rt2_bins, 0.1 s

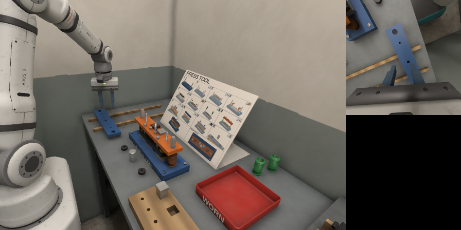R 378 336 123, 0 1 -100, -95 31 0, 37. Base. Camera 187 -529 490, 48 76 -44, 85 -52 4

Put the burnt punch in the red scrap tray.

0 133 117 137 128 127 115 169 128 128 128
